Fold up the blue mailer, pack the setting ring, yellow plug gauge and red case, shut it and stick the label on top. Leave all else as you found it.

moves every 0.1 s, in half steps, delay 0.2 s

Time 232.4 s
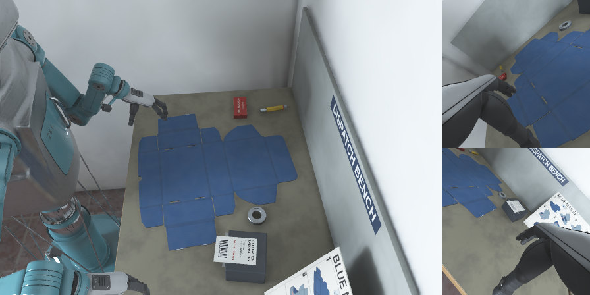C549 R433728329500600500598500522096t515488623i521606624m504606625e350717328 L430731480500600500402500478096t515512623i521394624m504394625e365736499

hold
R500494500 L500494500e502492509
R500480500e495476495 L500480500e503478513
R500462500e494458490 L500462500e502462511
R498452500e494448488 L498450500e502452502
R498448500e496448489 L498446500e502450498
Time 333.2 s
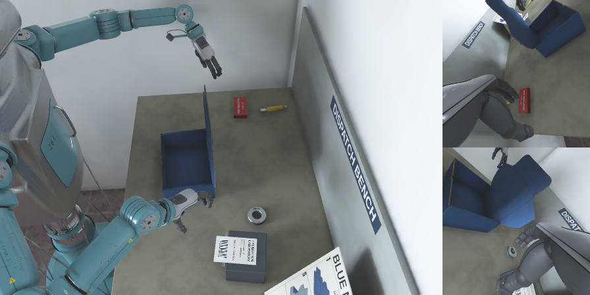C549 R476728383526597503563481576079t515499624i521594625m504594625e400696311 L483727540517598510443502582062t515492624i521414626m504415625e394678546

Re513524495 L500500500e501524513
R500500500e513524495 Le501524513
R500502500e511522496 L500502500e502522509
Re509516498 L500502500e503516507
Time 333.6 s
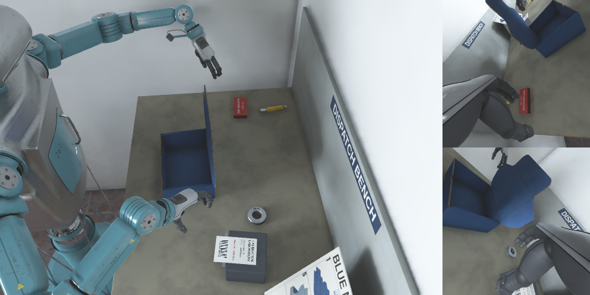C549 R476728383526597503563481576079t515499624i521594625m504594625e403701310 L483727540517598510443502582062t515492624i521414626m504415625e394683549

Re506510499 Le501510504
R500502500
L500502500
hold
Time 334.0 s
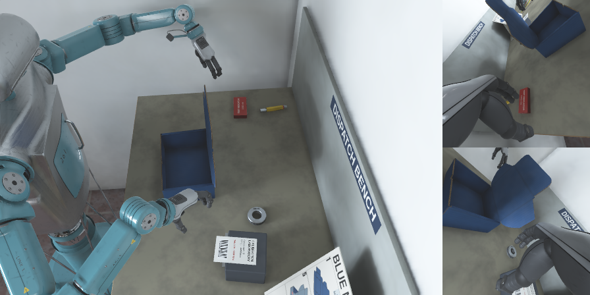C549 R476728383526597503563481575079t515500624i521594625m504594625e404705309 L483727540518598510443502582062t515492624i521414626m504415625e394687550

hold
R542486516496494501500
R585472533489488504500
R604472546487486503500
R602486548487486503500
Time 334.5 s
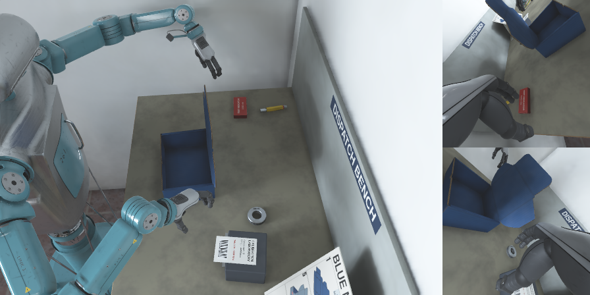C549 R479727383526597502562482577079t515499624i521594625m504594625e408706312 L483727540518598510443502582062t515492624i521414626m504415625e394687550

R599508545487486503500
R597532542487488501500
R592554539487488501500
R584568535487488501500
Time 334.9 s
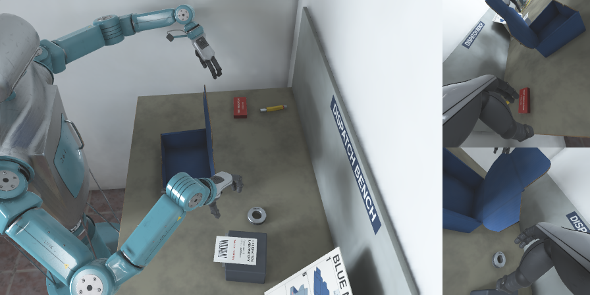C549 R500724393522597496553491584079t515499624i521594625m504594625e428706331 L483727540517598510443502582062t515492624i521414626m504415625e394687551

R564584525492492500500
R544590516494496499500
R521564507
R506526501
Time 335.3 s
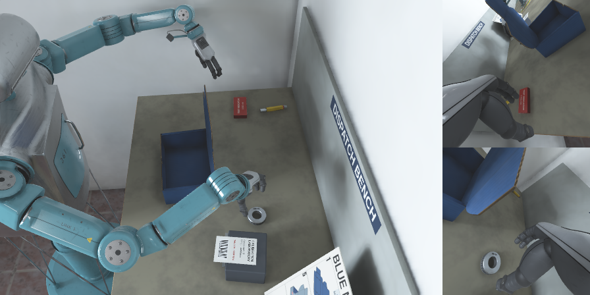C549 R518737400521597490546499589079t515500624i521594625m504594625e437704350 L483727540517598510443502582062t515492624i521414626m504415625e394687550

hold
hold
hold
hold
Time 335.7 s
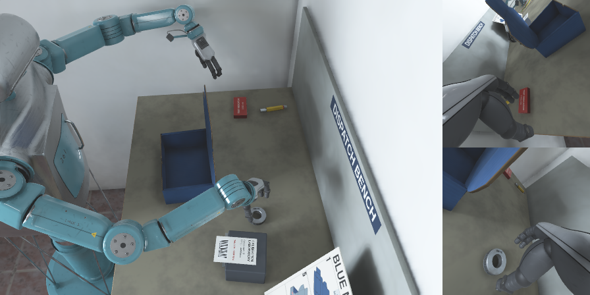C549 R520745401521597489546500589079t515500624i521594625m504594625e438706354 L483727540517598510443502582062t515492624i521414626m504415625e394687550

hold
R500500498
hold
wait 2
R500530500
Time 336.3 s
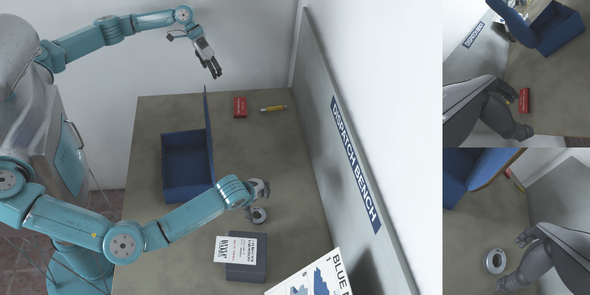C549 R520745400521597489546500589079t515500624i521594625m504594625e437706353 L483727540517598510443502582062t515492624i521414626m504415625e394687550

R500560500
R498566500
R500550500
R500528500
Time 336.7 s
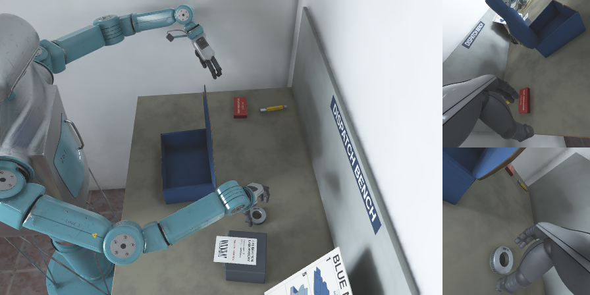C549 R520753400521597489546500589079t515500624i521594625m504594625e437708354 L483727540517598510443502582062t515492624i521414626m504415625e394687550

hold
hold
Rt500503500i500496500m500497500
Rt500506500i500494500m500495500
Ri500494500m500495500
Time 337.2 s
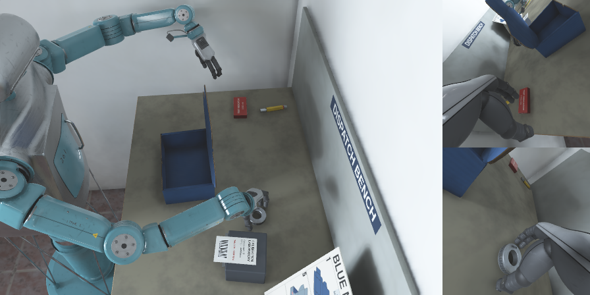C549 R520758400521597489546500589079t515500624i521594625m504593625e436711356 L483727540517598510443502582062t515492624i521414626m504415625e394687550

Rt500505500i500494500m500495500
Rt500505500i500494500m500495500
Rt500505500i500494500m500495500
Rt500505500i500495500m500495500
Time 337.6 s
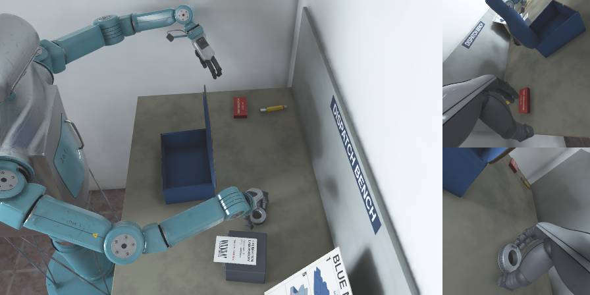C549 R520758400521597489546500589066t515506624i521586625m504587625e436711356 L483727540517598510443502582062t515492624i521414626m504415625e394687550

Rt500505500i500499500m500495500
Rt500505500i500501500m500495500
Rt500504500m500495500
Rt500506500i500495500m500498500
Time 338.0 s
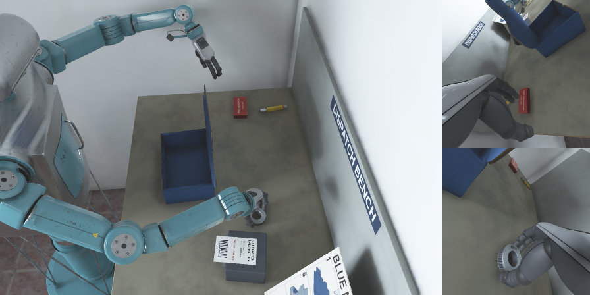C549 R520758400521597489546500589055t515512624i521582625m504581625e436711356 L483727540517598510443502582062t515492624i521414626m504415625e394687550

Rt501521497i500485499m500493498
Rt502535492i499477496m500488497
Rt503539489i499475495m500486496
Rt503540488i499474494m501485496
Ri499473494m501484496
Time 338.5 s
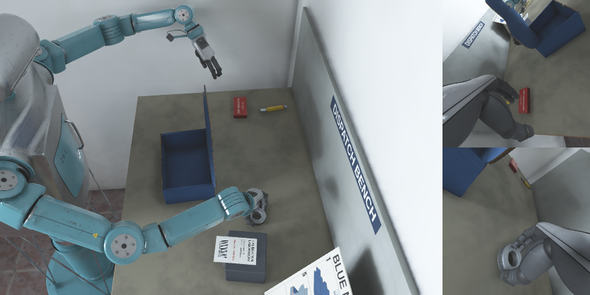C549 R520758400521597489546500589050t515515624i521580625m504580625e436711356 L483727540517598510443502582062t515492624i521414626m504415625e394687550

hold
hold
hold
R500474500
R500444500
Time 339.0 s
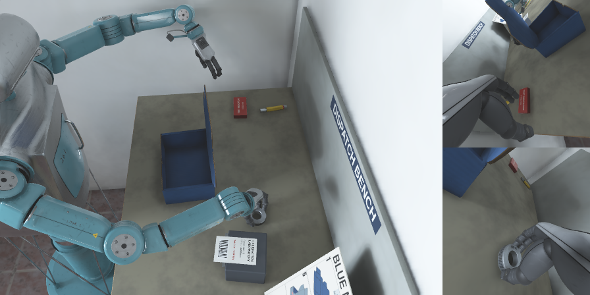C549 R520758400521597489546500589050t515515624i522580625m504579625e436711356 L483727540517598510443502582062t515492624i521414626m504415625e394687550

R500410500
R493396496500496500500
R473402482500486500500
R450422466500478500500
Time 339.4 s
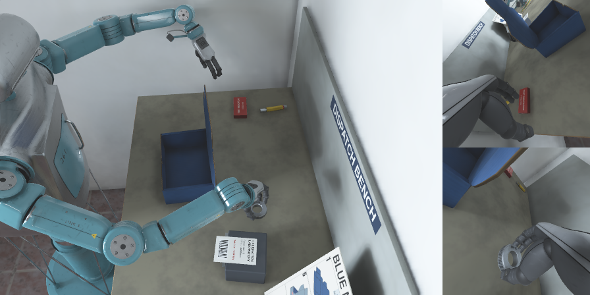C549 R520745400521597489546500589050t515515625i522579625m504579625e437707354 L483727540517598510443502582062t515492624i521414626m504415625e394687550

R431446452500470500500e476496423
R420466447500464500500e467502419
R414478446500462502500e460504423
R413482452502462502500e458502431
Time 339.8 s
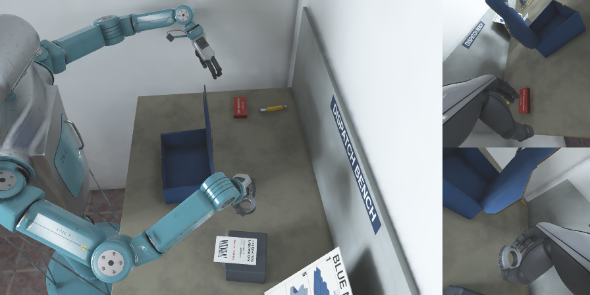C549 R509730393524597493529500596050t515515625i522579625m504579625e435704342 L483727540517598510443502582062t515492624i521414626m504415625e394687551

R406484471502462502500
R403488494500464502500
R409496533500474502500
R421504566500484502500
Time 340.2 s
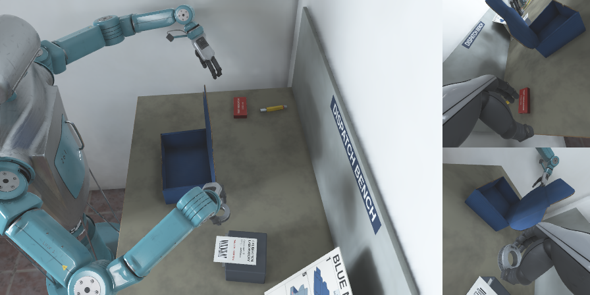C549 R490726385525597500503500600050t515515625i522579625m504579625e426704327 L483727540517598510443502582062t515492624i521414626m504415625e394688551

R433508587
R442510594
R446510594502498500500
R448510595
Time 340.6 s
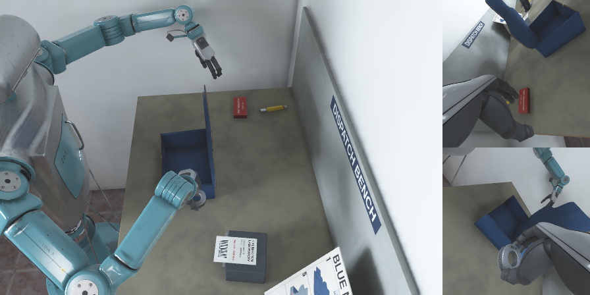C549 R474727400524597501493501600050t515515625i522579625m504579625e424707326 L483727540517598510443502582062t515492624i521414626m504415625e394688551

R448510595t505539488
R448512593500498500500
R452526584
R460536569502498500500
